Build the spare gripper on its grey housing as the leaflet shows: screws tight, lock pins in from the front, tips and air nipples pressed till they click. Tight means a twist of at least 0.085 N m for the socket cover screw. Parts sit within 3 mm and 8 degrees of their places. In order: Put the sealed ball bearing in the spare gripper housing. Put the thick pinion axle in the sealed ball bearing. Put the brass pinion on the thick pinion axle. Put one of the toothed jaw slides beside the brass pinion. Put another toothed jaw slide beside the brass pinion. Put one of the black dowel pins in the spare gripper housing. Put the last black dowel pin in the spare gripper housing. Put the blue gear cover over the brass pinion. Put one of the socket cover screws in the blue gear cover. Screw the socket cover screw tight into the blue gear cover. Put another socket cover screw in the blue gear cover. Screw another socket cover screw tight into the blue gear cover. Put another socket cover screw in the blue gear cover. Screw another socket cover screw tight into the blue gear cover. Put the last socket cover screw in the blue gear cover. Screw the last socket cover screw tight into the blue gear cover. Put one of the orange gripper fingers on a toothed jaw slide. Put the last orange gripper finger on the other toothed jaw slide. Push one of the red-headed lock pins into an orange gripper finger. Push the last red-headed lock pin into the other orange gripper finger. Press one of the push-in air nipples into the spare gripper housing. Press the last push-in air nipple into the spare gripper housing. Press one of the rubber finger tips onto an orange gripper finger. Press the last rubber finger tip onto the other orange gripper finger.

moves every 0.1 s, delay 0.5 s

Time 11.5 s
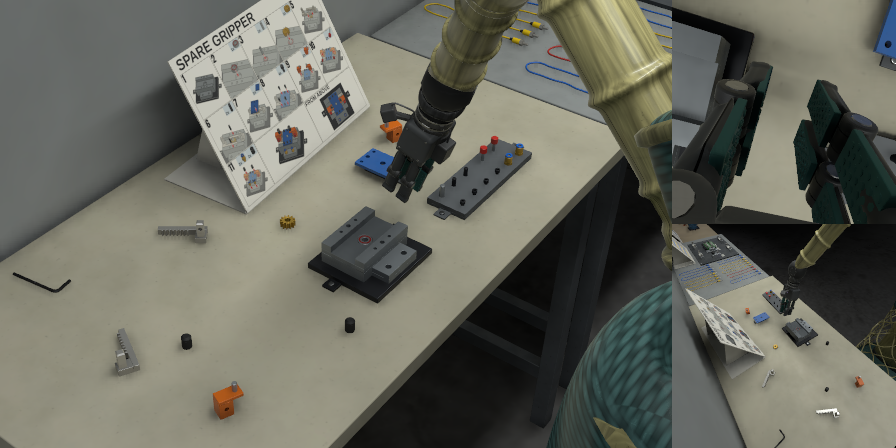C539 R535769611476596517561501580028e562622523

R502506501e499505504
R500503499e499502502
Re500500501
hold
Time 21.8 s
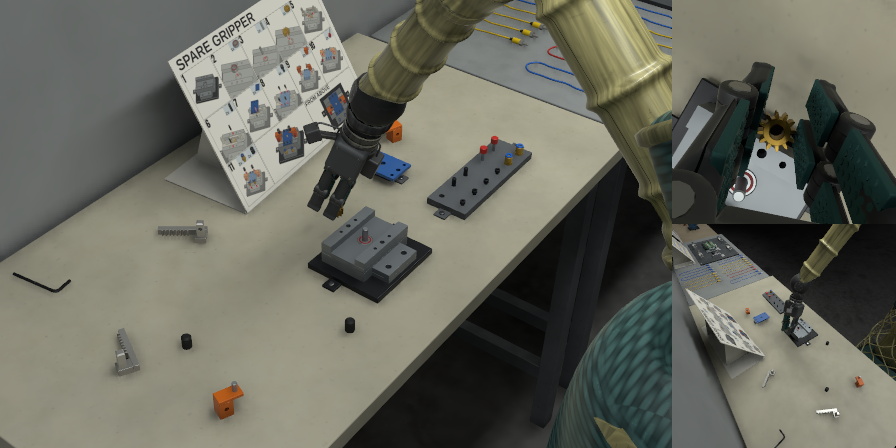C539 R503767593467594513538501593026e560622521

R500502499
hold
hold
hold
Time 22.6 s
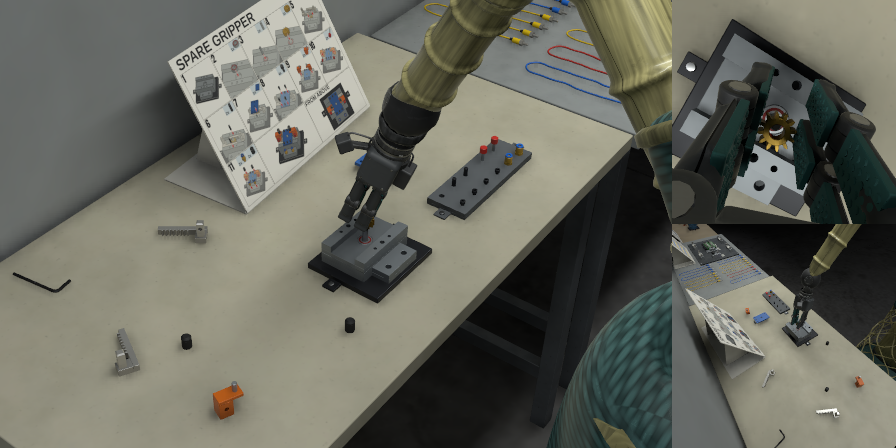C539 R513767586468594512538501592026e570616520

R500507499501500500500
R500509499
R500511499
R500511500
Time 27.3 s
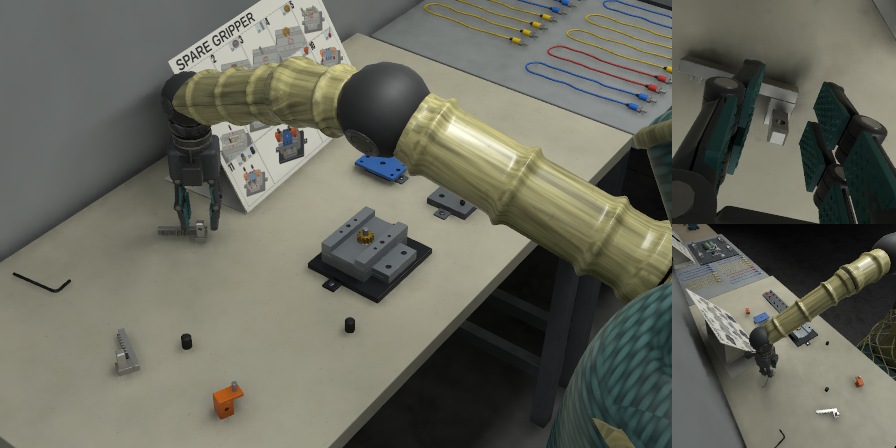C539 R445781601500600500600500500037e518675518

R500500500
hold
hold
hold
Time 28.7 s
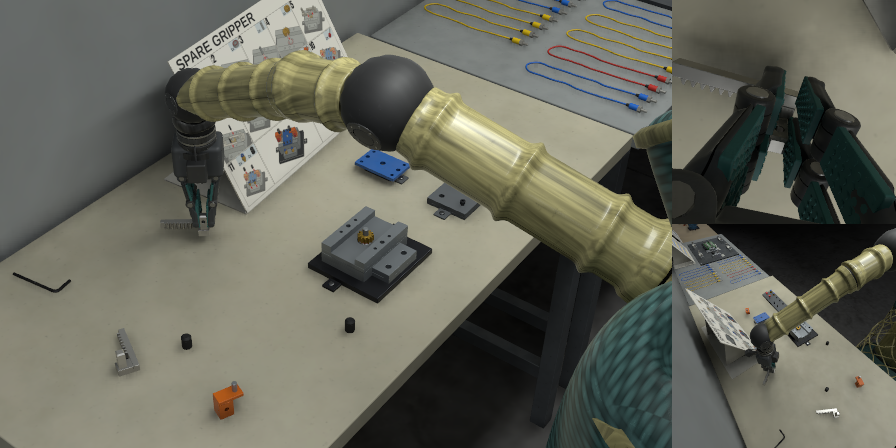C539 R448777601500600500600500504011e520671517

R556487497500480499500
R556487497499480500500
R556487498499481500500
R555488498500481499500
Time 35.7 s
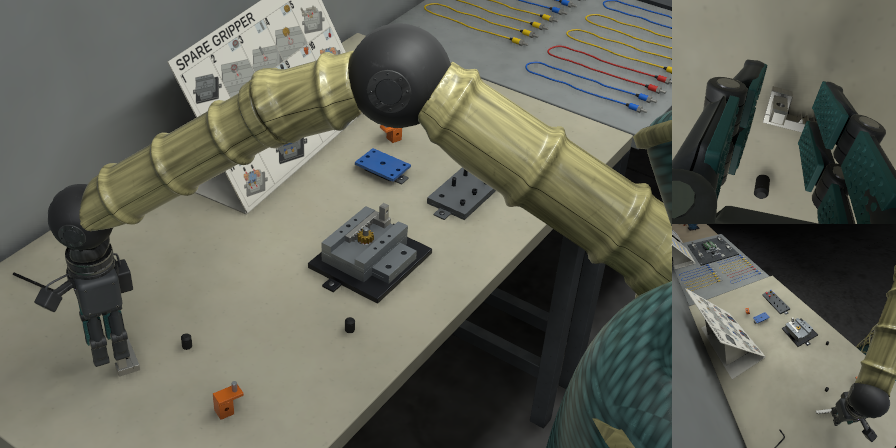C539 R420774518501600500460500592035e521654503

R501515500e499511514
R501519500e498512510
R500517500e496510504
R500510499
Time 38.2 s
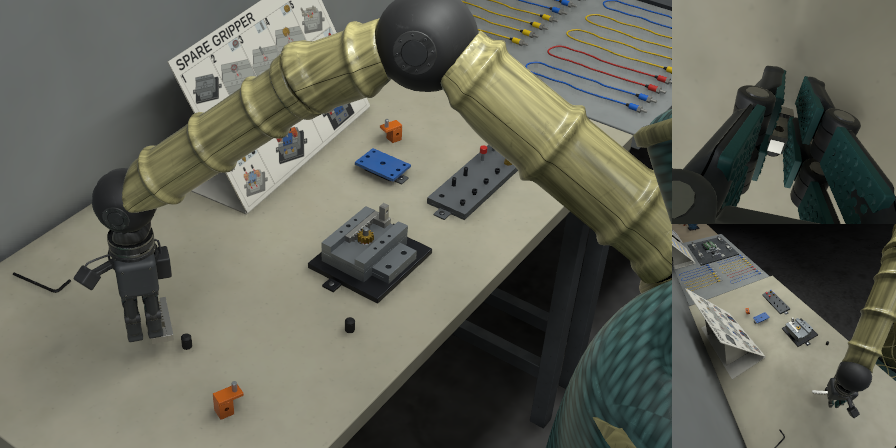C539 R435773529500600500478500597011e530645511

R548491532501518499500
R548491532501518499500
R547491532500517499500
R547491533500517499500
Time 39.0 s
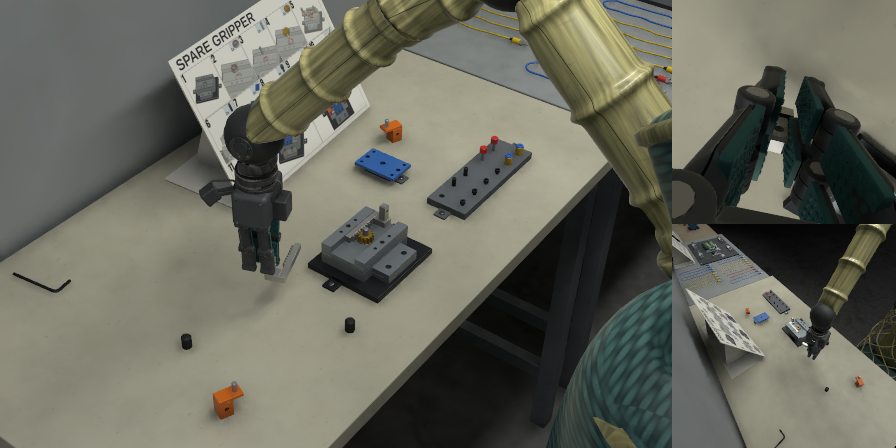C539 R474767556500600500528500596011e554625519

R514504509500505499500
R506505504
R501504501
hold
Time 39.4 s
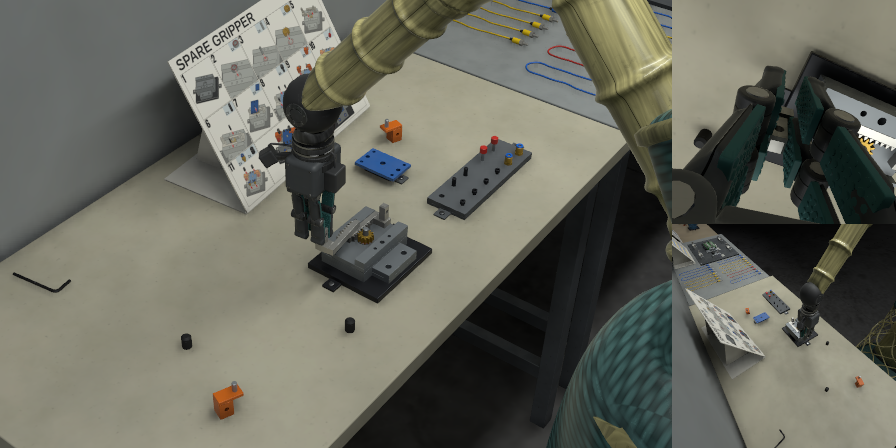C539 R497763572500600499553501585011e566620523

hold
hold
hold
R499506499502500498500
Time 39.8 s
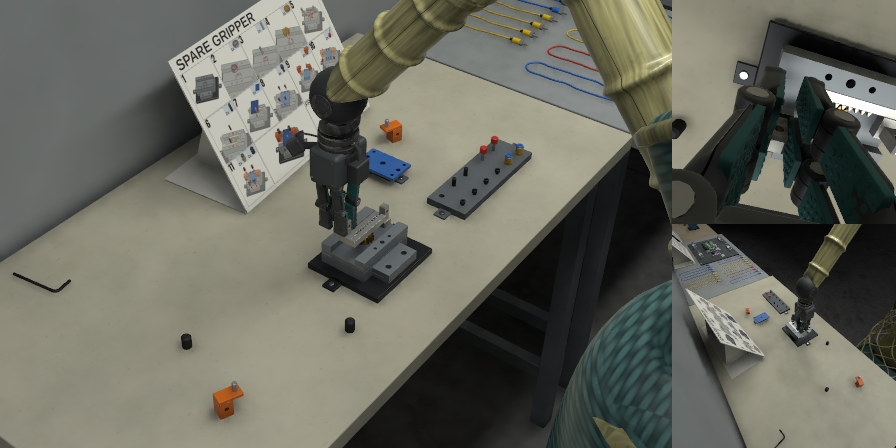C539 R504764577500600500561500579011e568620525

R498512498504500497500
R498512498504500497500
R499508499503500498500
R501504499
R501502499
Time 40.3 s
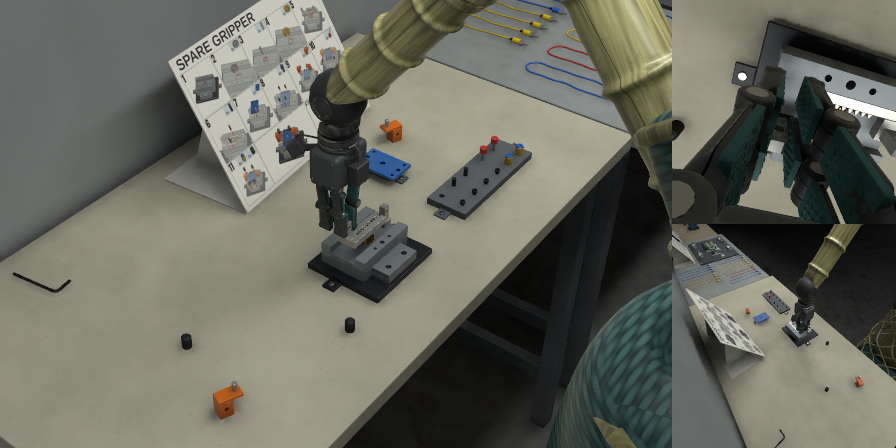C539 R504765578500600500561500579011e568620525

R501501500499500500500
R501500500498500501500
R501501500497500502500
R501502501497500503500
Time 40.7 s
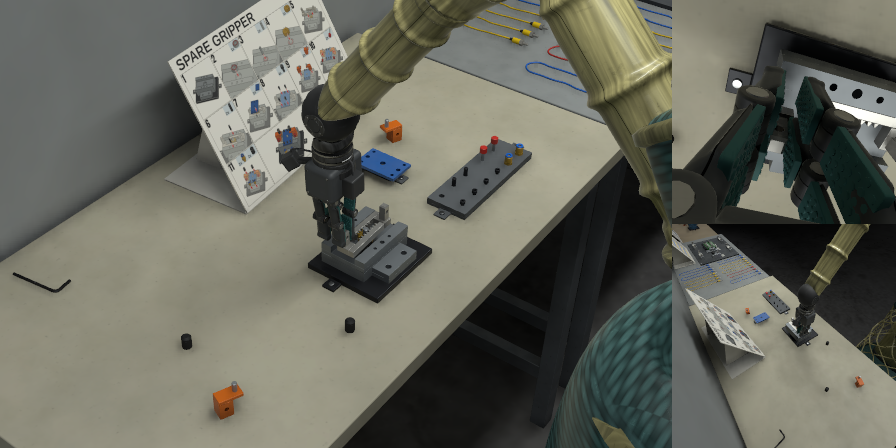C539 R504770577504600505561494579011e561622521

R501505501497500502500
R501509501498500502500
R500505500499500501500
hold
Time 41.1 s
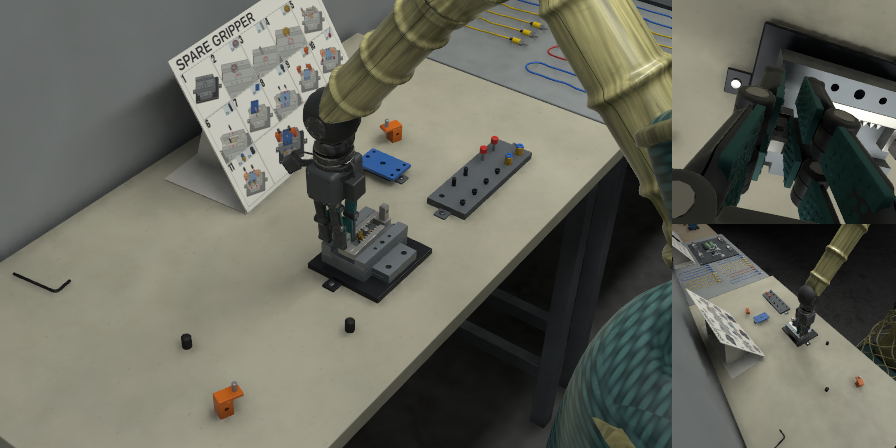C539 R504771577503600504561495579011e562623523

hold
hold
R500500500
R500500500500500500512
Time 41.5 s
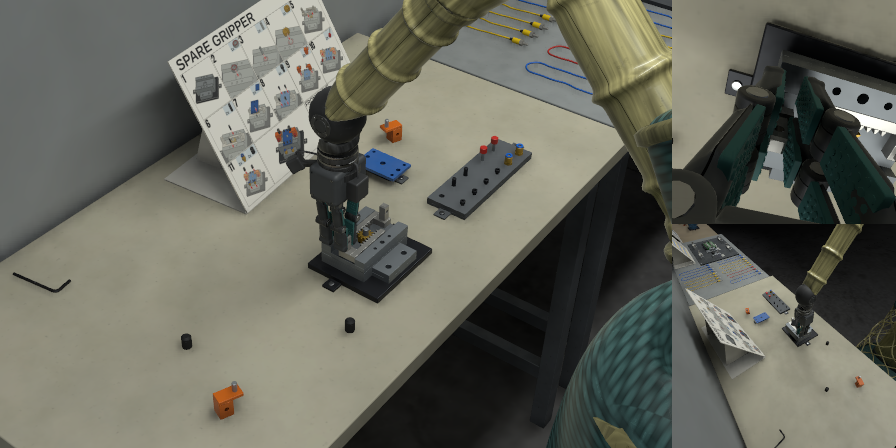C539 R505773578500600500561500579011e565624528

hold
hold
hold
hold
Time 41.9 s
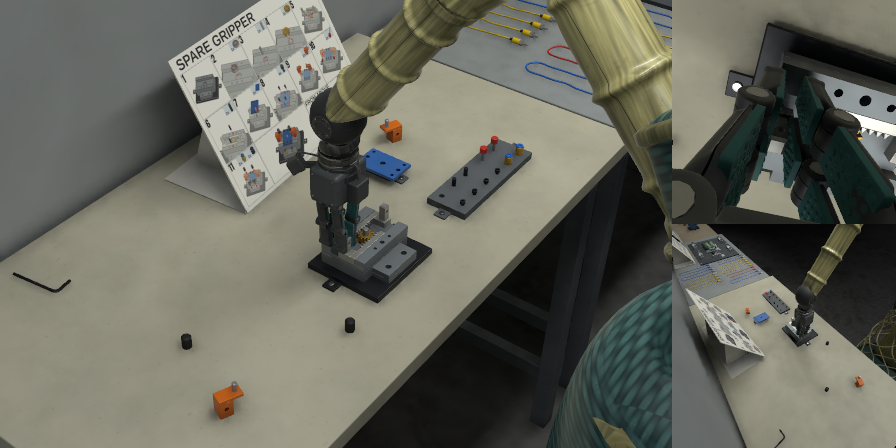C539 R504773577500600500561500579011e565624528

hold
R500495500
R500489500
R500480499
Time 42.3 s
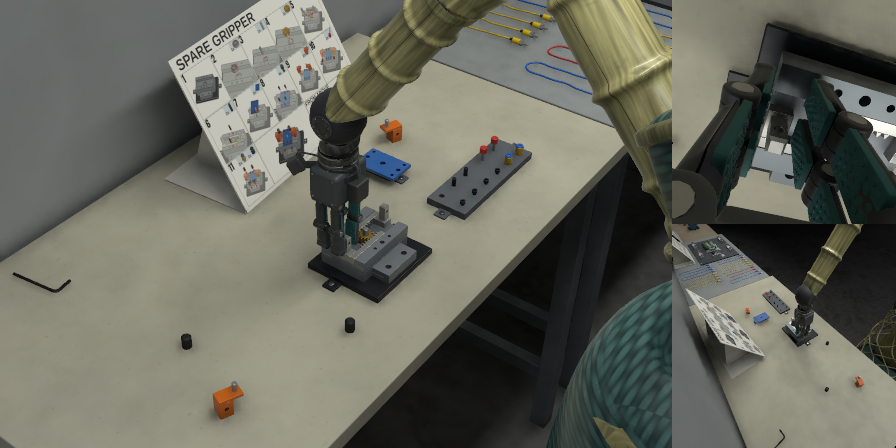C539 R504773578500600500561500579023e565624528

R502474501500500500503
R513474514501500501500
R526481529501500502500
R536493540501500502500
R540505544502500502500
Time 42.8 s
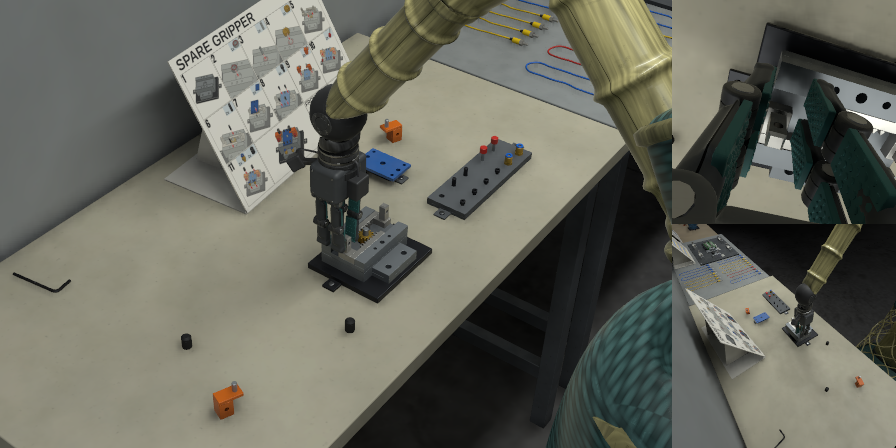C539 R504771578500600500561500579023e566623527

R541509545502500502500
R540509544502500502500
R541509545503500502500
R540509545503500502500e534512527
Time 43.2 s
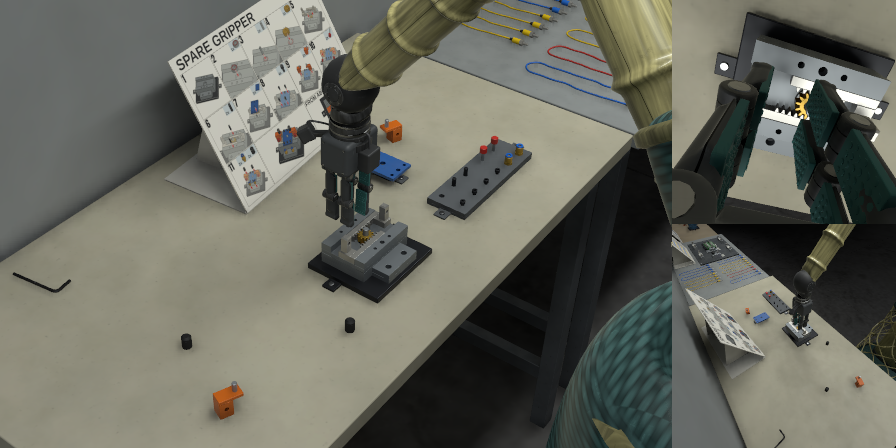C539 R510760584498600501561500579026e575618528

R540509545503500503500e536514527
R540509545503501503500e533515524
R537513540502501502500
R531516534502500501500
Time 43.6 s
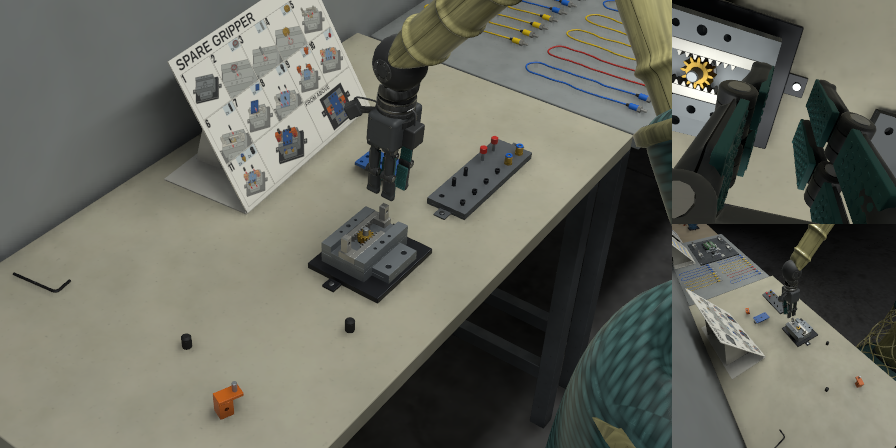C539 R528763604495600503561501579026e588621540

R519518520
R507517508
R500511501
R499506499501500500500
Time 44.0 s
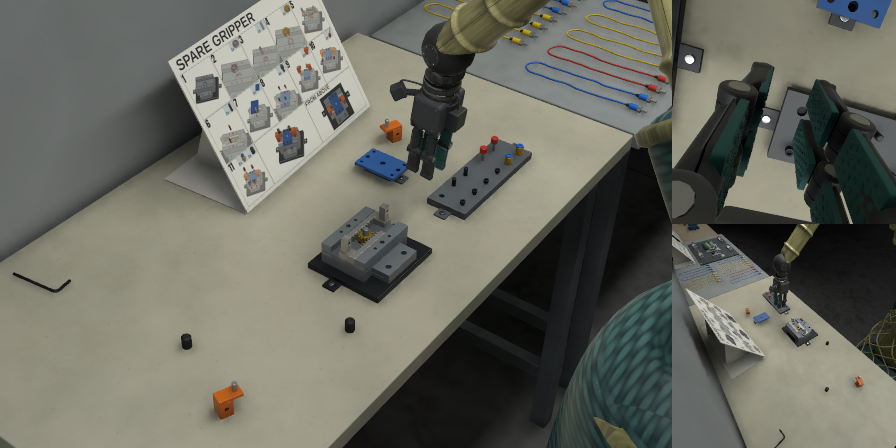C539 R543767622491599506561501579026e603627552

hold
hold
hold
hold
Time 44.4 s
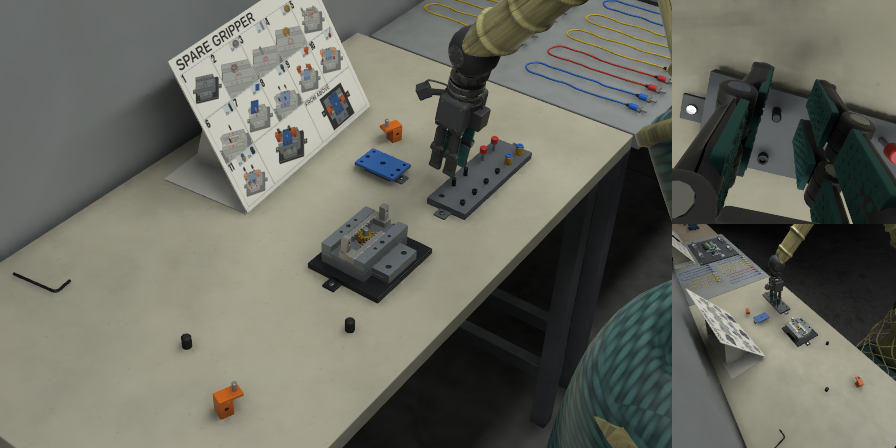C539 R555775634489599507561501579026e609634560

hold
hold
R500499499
hold
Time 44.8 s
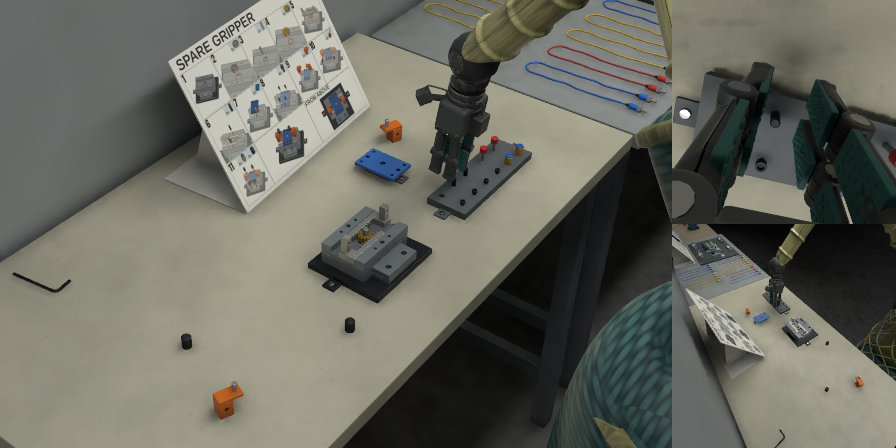C539 R555777635489599508561500579026e609635560

R499499499
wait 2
R500504499
R500508499
R500510500
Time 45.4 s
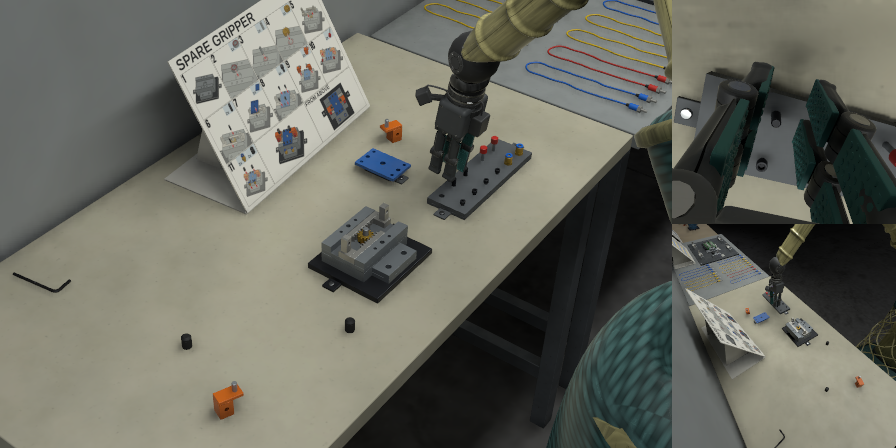C539 R555777634489599508561500579026e609635560

R500509500
R500505499
hold
hold
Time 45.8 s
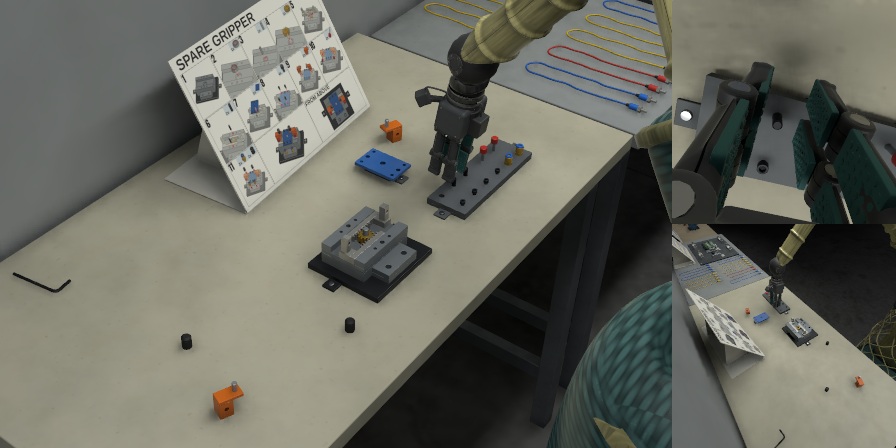C539 R555778634489599508561500579026e608635560

R500499500500500500473
hold
hold
hold
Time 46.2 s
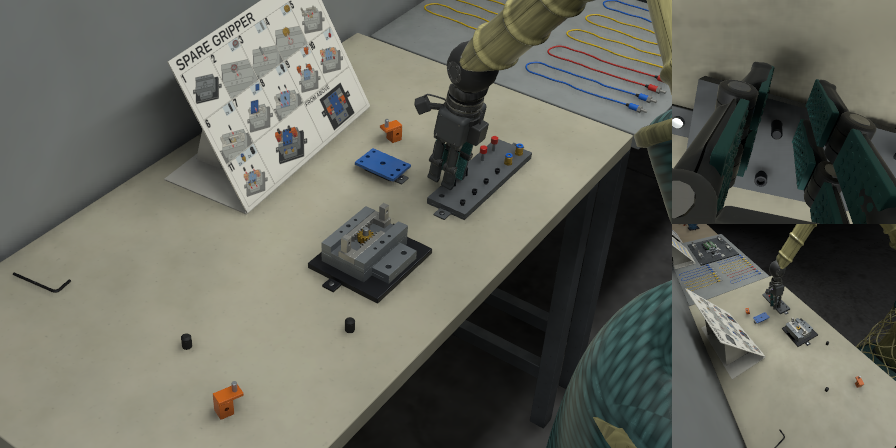C539 R555782634489599508561500579026e607637562

hold
hold
hold
hold
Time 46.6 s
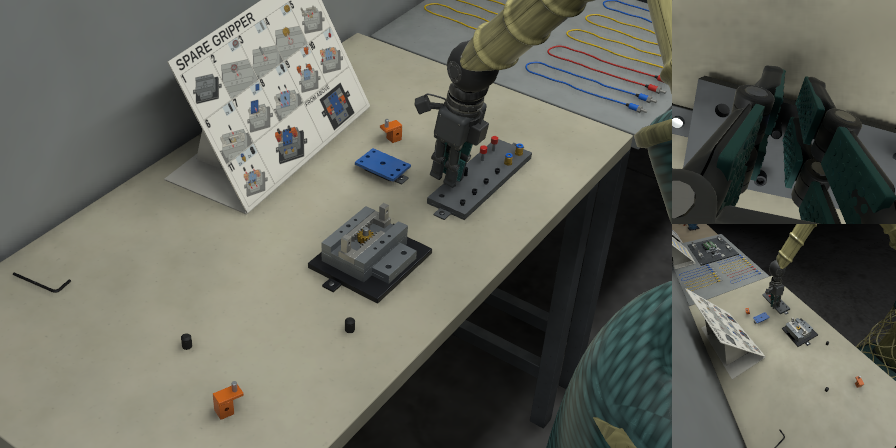C539 R555782635489599508561500579007e608637562

R500495499
R499489499
R499482499
R497478496
R484476486
R470476475
R461479467
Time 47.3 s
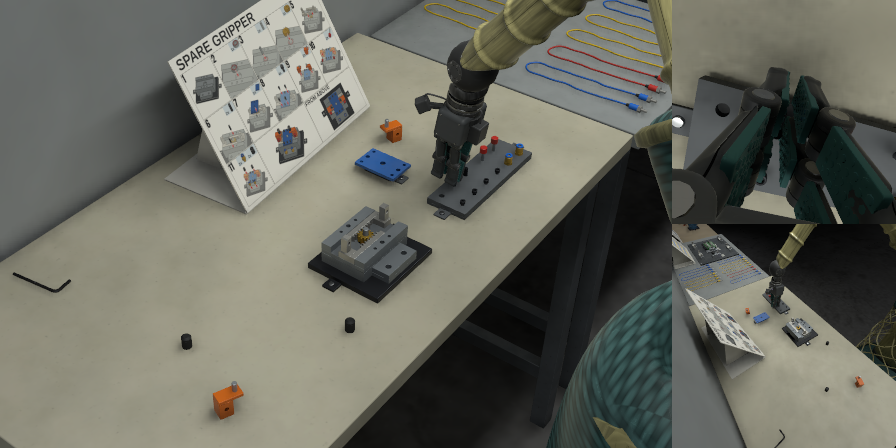C539 R555782634489599508561500579006e608637562

R458483464500500500500
R457485463
R457486465
R457485464
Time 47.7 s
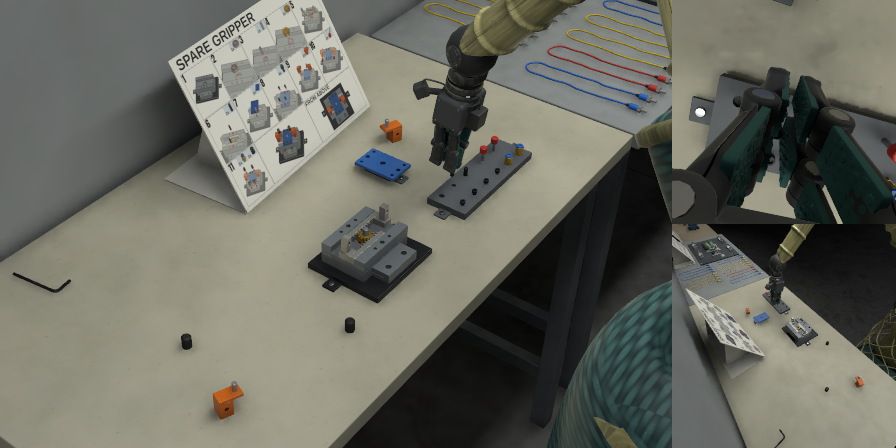C539 R552772632489599508561500579006e608631557

R457485464
R457485463
R460490466
R470506475
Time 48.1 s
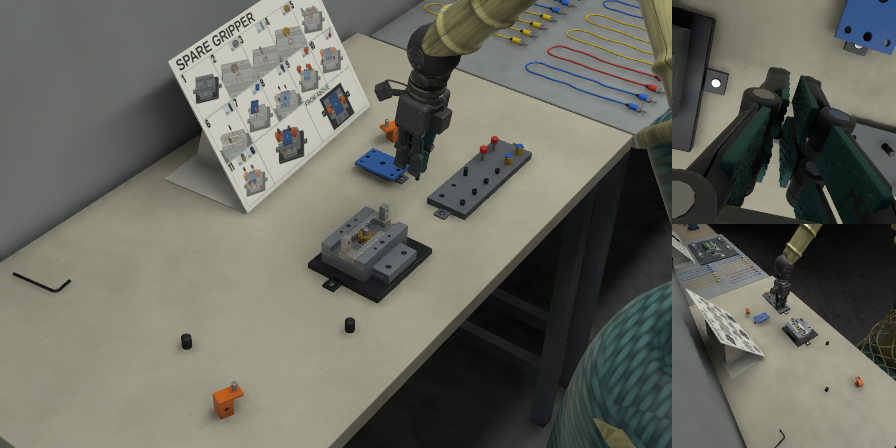C539 R534764617489599509561500579006e596623546

R481522484
R492525494
R498520499
R500511499
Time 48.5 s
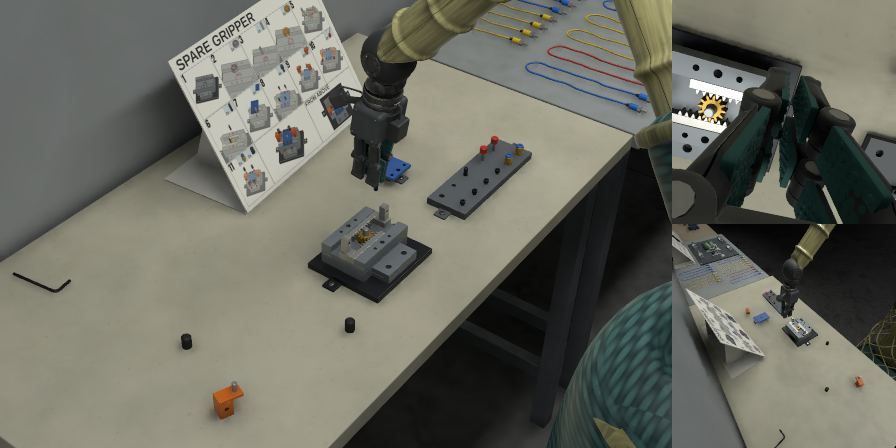C539 R515758601489599509561500579006e583618534

R501506499
R500502500
hold
hold
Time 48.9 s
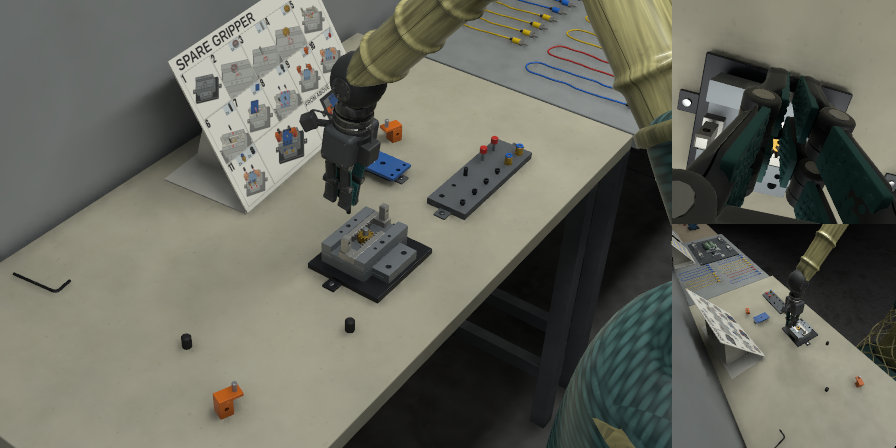C539 R506764593489599508561500579006e574621532

hold
R500503500
R500507500
R500508500
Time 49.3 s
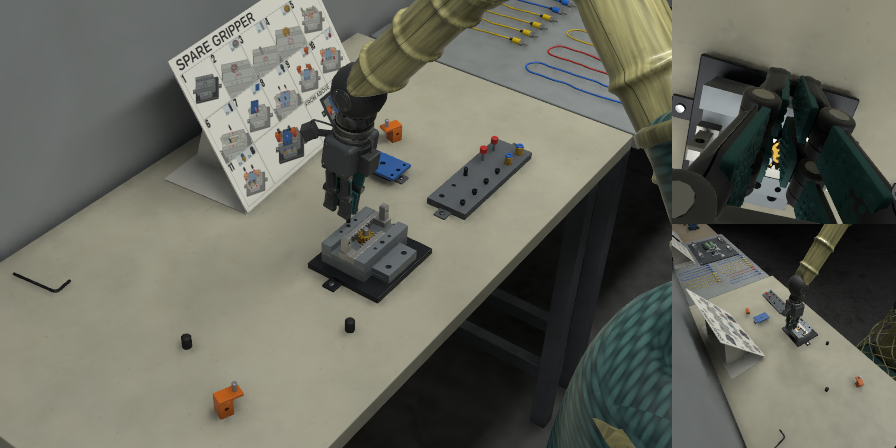C539 R506768593489599508561500579006e573623533

R500507499
R500507499501500500500
R500509499
R500506500
R500502500
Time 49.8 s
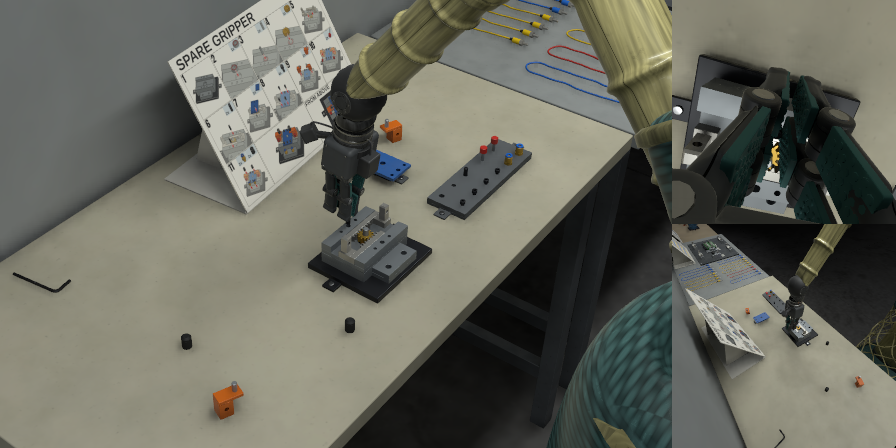C539 R506769593489599508561500579006e572624534

hold
hold
hold
R500500499500500500511
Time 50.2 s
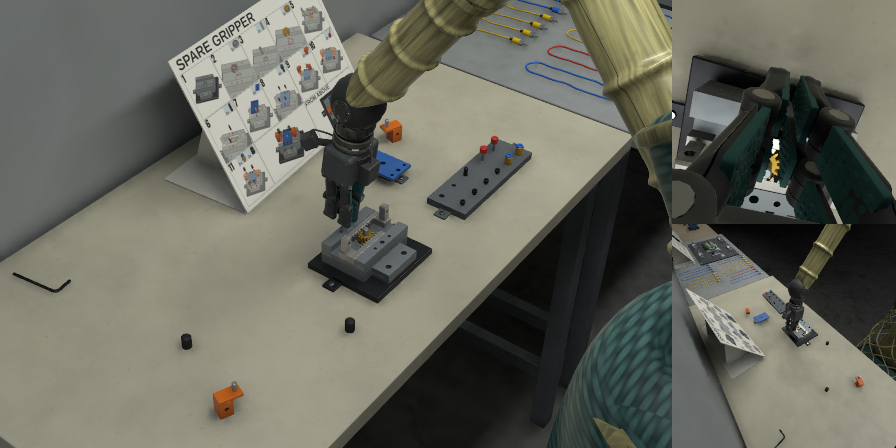C539 R506773593489599509561499579006e571625534

hold
hold
hold
hold
hold
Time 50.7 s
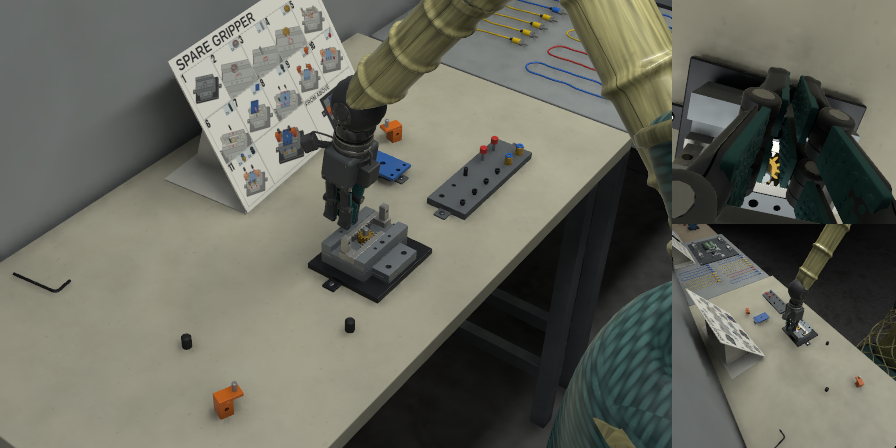C539 R506773593489599509561500579006e571626535

R500494500
R500488500
R500479500
R503473502500502500508
R517476514500513500500
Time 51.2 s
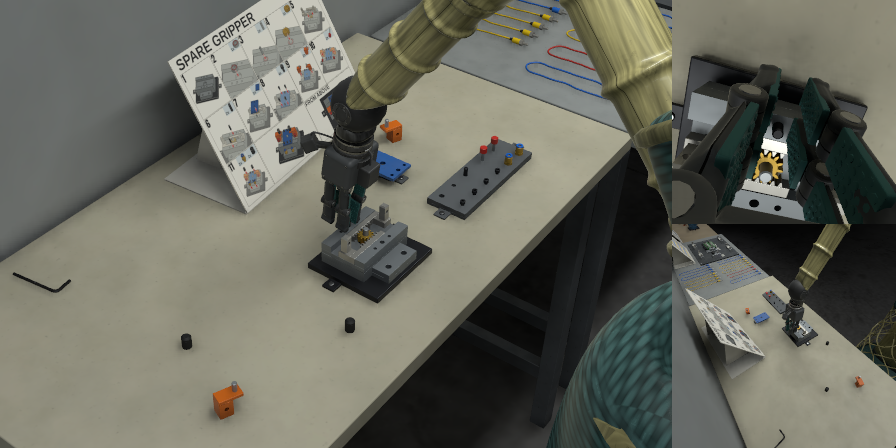C539 R506773593489599509561500579018e571626535

R532485526500525500500
R542496535499532500500
R547505539499535499500
R549509540500536499500
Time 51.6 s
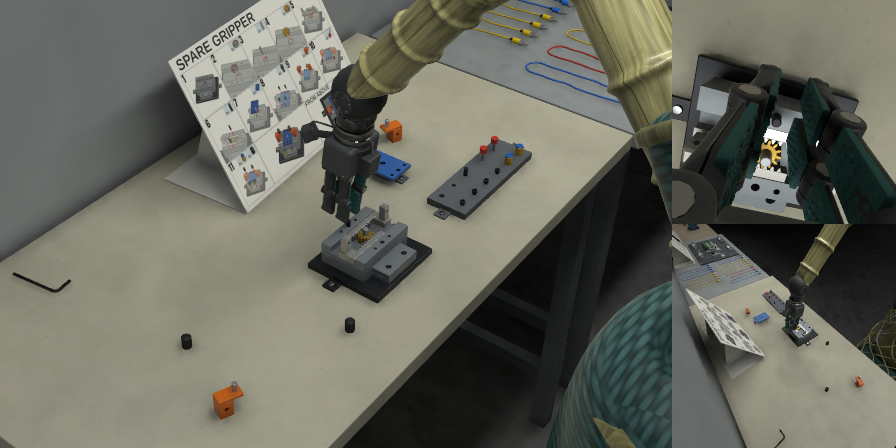C539 R506766593489599509562500579017e573623533

R547508539501536500500
R548507539501537500500
R548507539501536499500
R548508540500536499500e493518516
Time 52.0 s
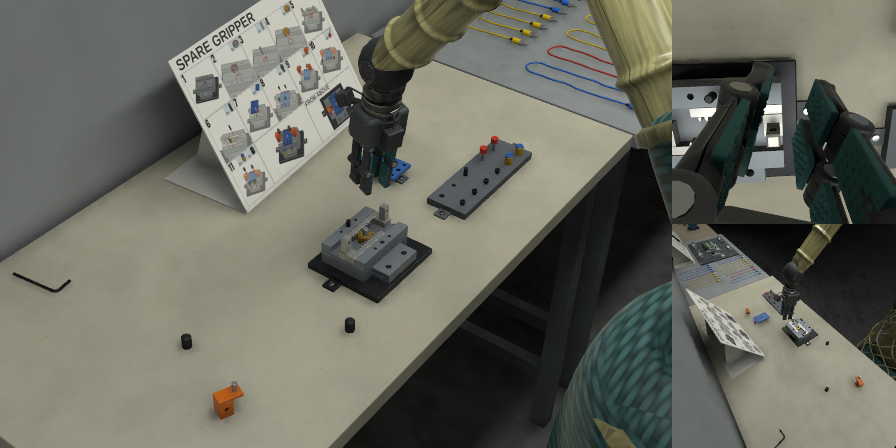C539 R521762605493599512587500549026e575619530

R547509538500535500500
R543512534501532500500
R535516528501526499500
R520518517501516499500
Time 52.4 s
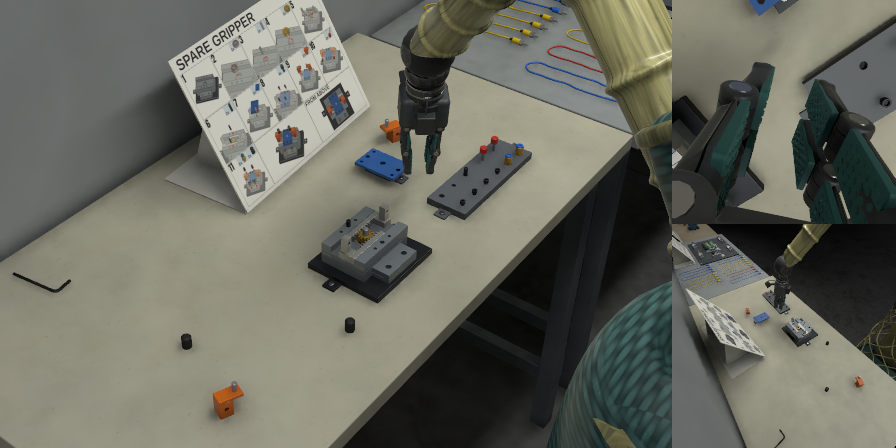C539 R539765621499599513600501502026e572624534

R508518506501507499500
R503512501
R500506499
R500503499
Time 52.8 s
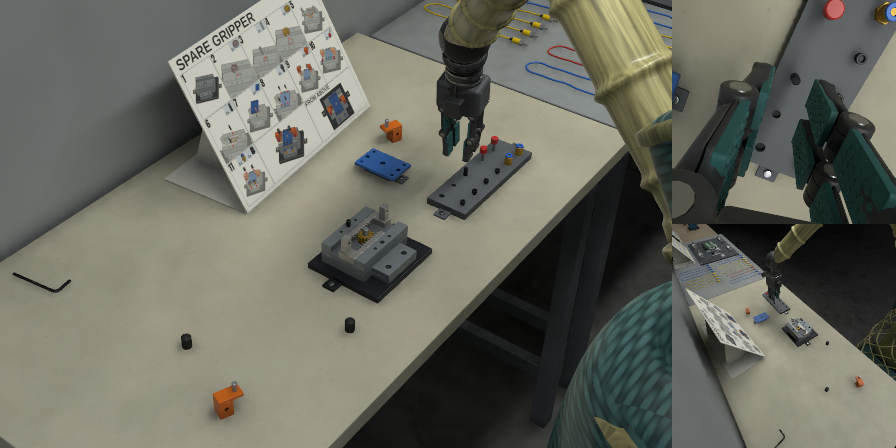C539 R562770640506599511585501447026e570632542

hold
hold
hold
R499503499
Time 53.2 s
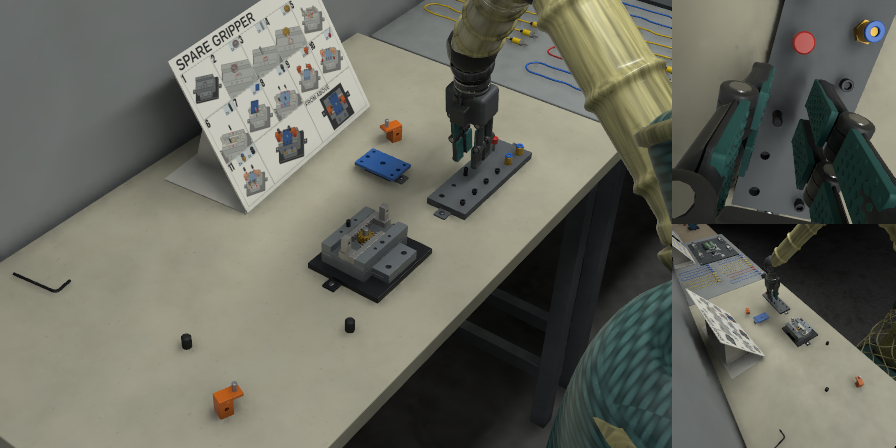C539 R566777643508599511579500438025e568639547

R500508499
R500510500
R500509500
R500505499
hold
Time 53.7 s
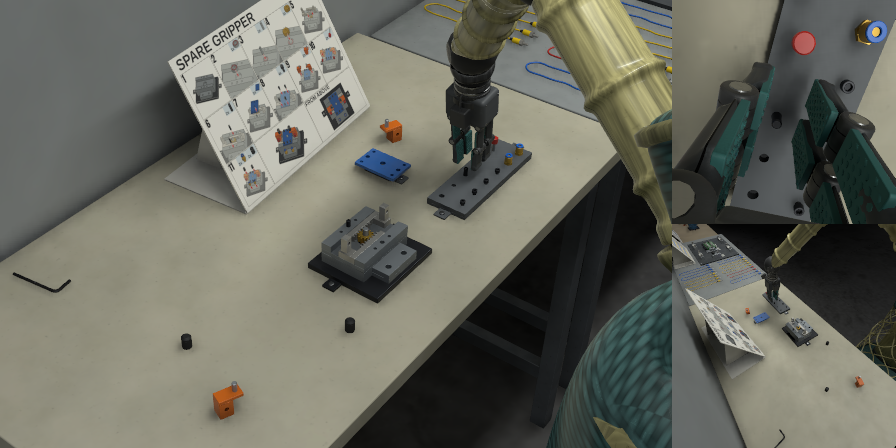C539 R566777643508599511579500439025e568640547

hold
R500499500500500500474
hold
hold
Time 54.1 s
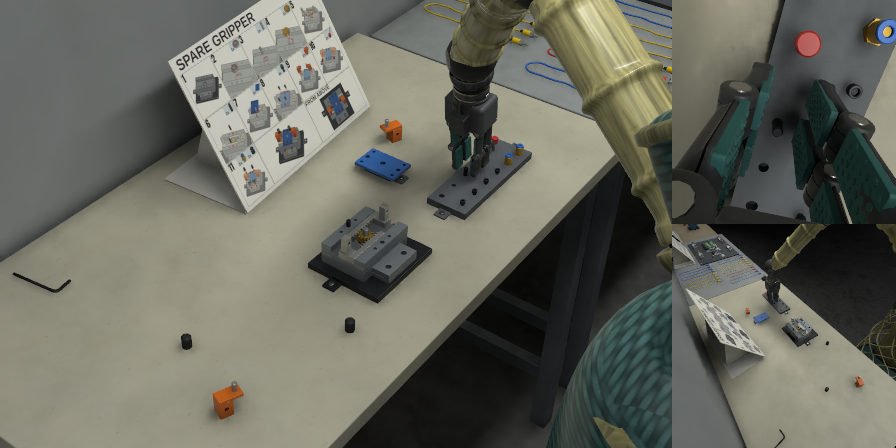C539 R566781643508599511579500439026e567642549

hold
hold
hold
R499495499
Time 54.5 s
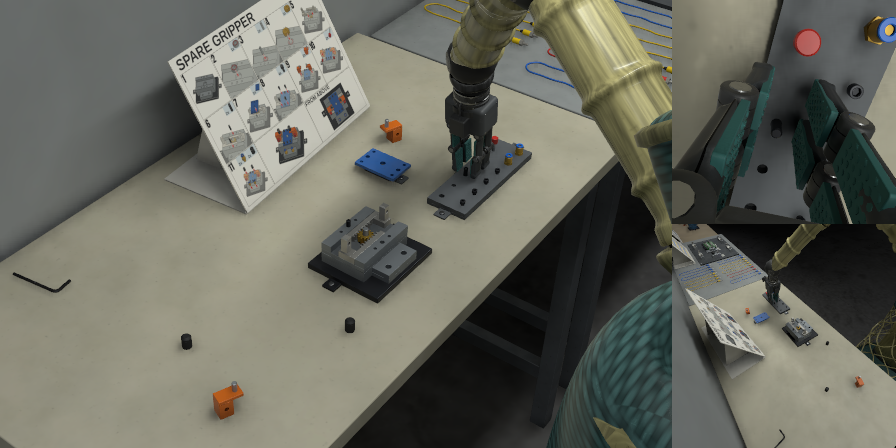C539 R566782643508599511579500439025e567642549

R499489499
R499482498
R497477495
R487478481
R475482465
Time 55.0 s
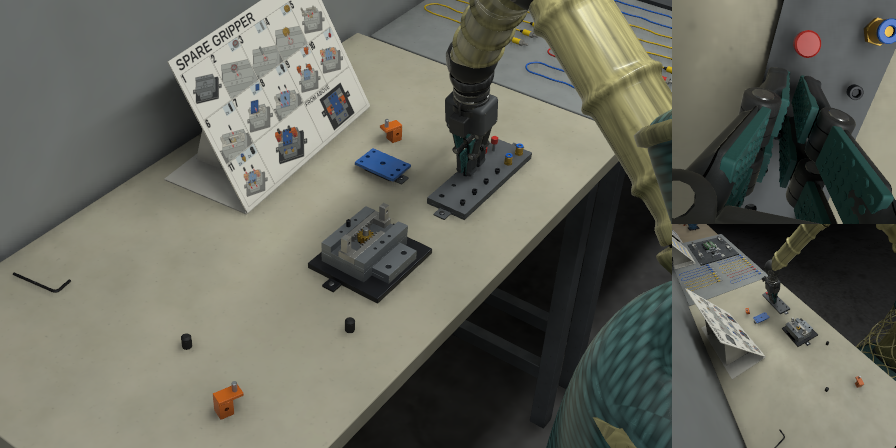C539 R566782643508599511579500439006e568642549

R469486455
R467488452
R467490453
R467490454
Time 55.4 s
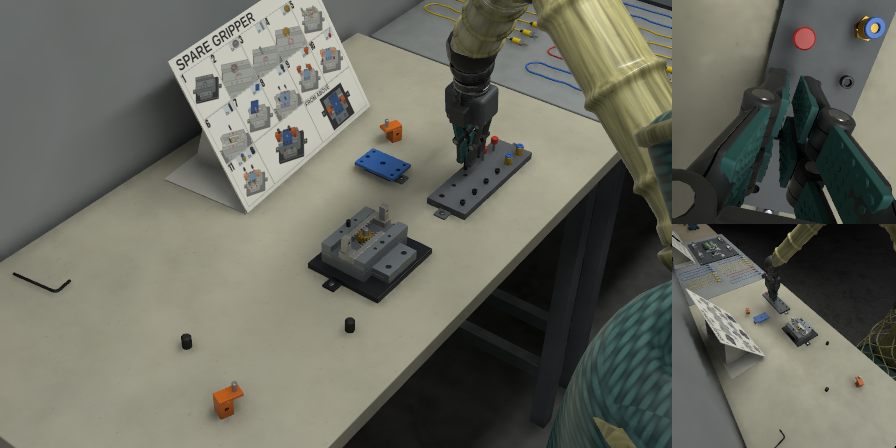C539 R565776642508599511579500439006e568638546

R467490453
R467489452
R467490452
R467492454
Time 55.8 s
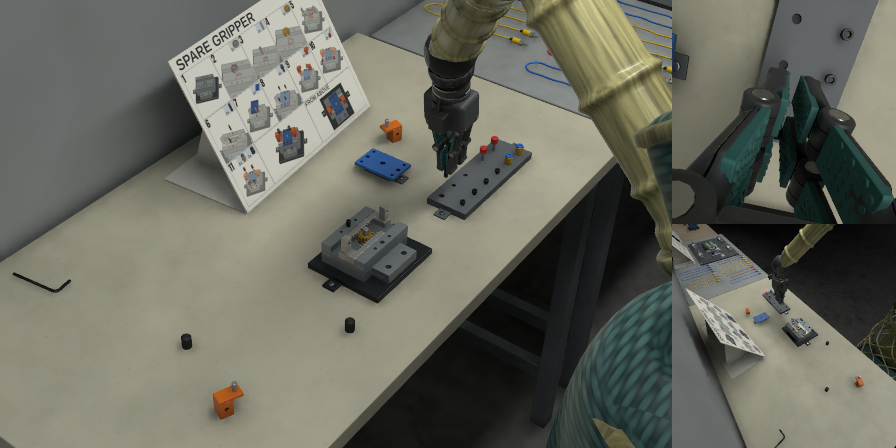C539 R553768624508599512579500439006e560630530

R471498458
R475505465
R485511480
R494514493
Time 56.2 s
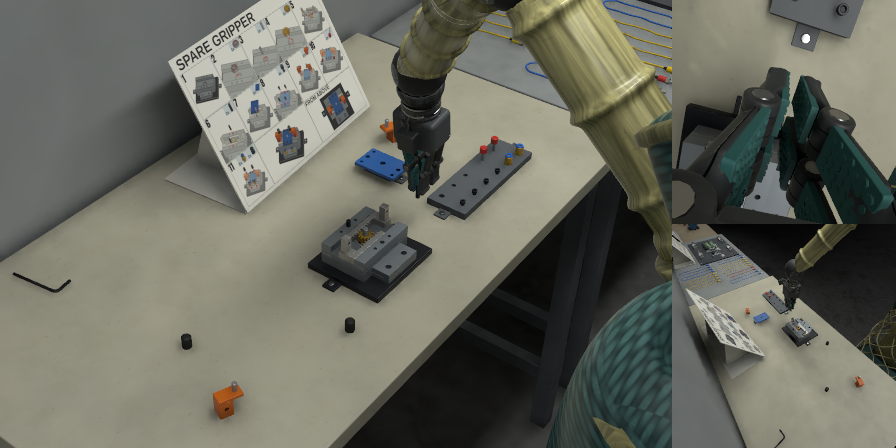C539 R539764603509599512579500439006e552624512

R499511499
R500506499
R500502499
hold
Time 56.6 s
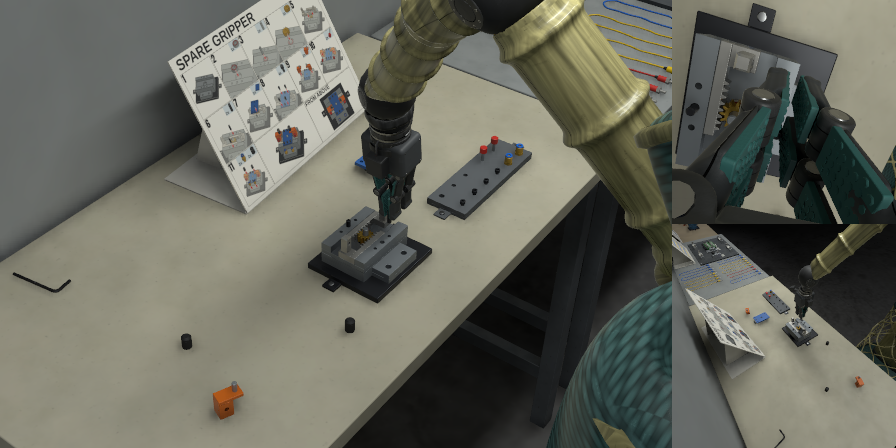C539 R528762586509599512579500439006e545622496

hold
hold
hold
hold
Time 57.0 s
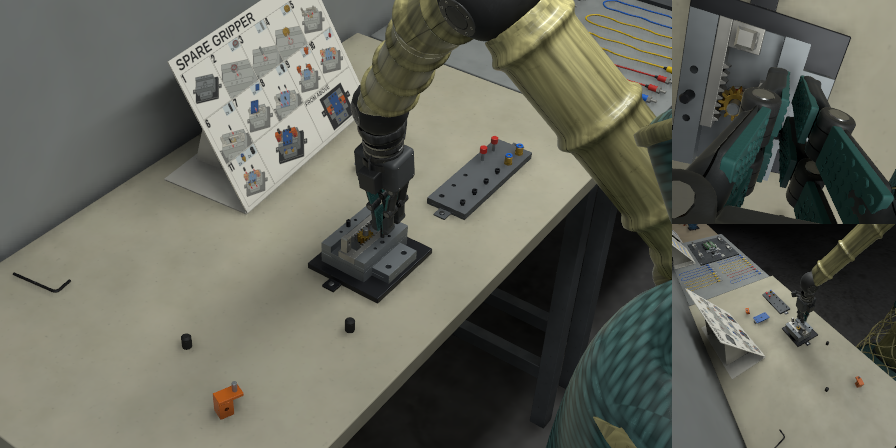C539 R525768583509599511579500439006e543624497

R500503500
R500507500499500500500
R500508500
R500507500
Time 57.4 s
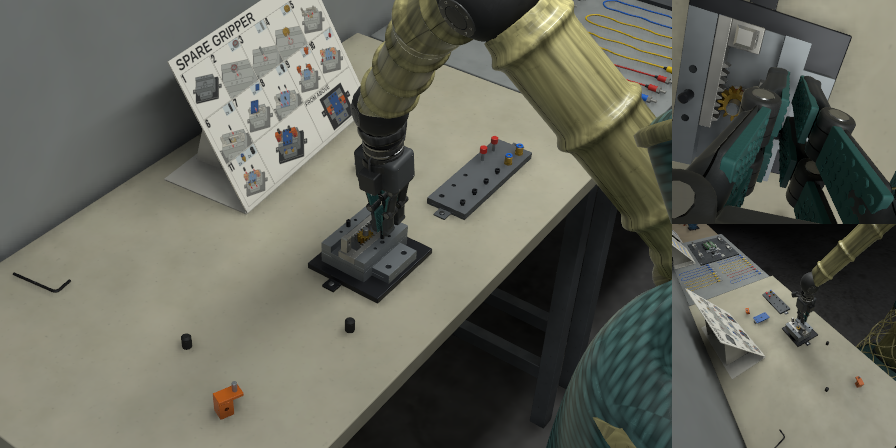C539 R525768583509599511579500439006e543624497

R500507499
R500508499
hold
R500502500
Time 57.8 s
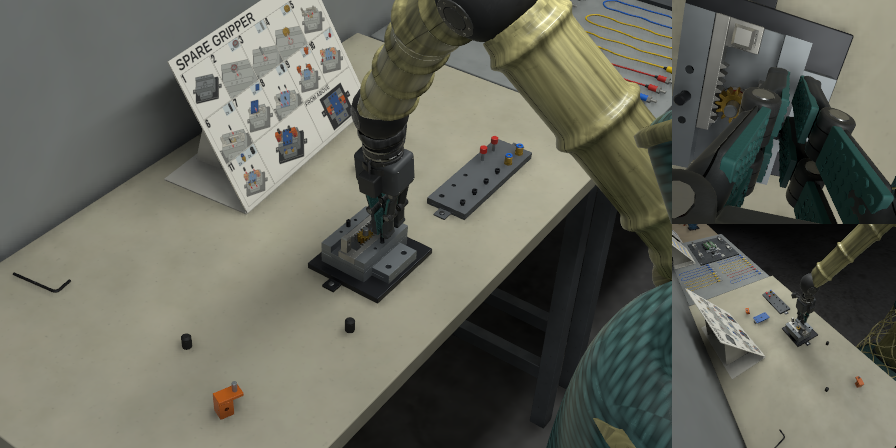C539 R525770583509599510579499439006e543624498

hold
hold
hold
hold
